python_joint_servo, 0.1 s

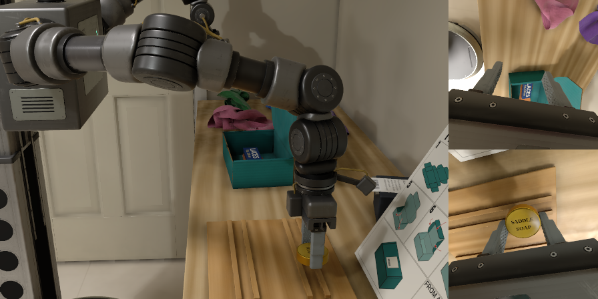R joints 101 43 -125 61 -69 20 -73, 597 -506 64, 0 0 -100, 4 -100 0, 54. L joints 125 40 -115 132 -72 4 84, 459 264 202, 24 2 -97, 97 -11 24, 70. Torso joints 690. Base. Camera 423 -1281 538, 3 94 -34, 100 -3 -1
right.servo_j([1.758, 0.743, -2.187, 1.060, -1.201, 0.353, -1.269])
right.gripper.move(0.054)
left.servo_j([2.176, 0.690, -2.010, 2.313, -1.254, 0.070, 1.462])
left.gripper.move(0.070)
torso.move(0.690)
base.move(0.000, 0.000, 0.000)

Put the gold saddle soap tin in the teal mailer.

right.servo_j([1.790, 0.752, -2.099, 1.205, -1.272, 0.282, -1.017])
right.gripper.move(0.049)
left.servo_j([2.175, 0.690, -2.010, 2.311, -1.254, 0.070, 1.460])
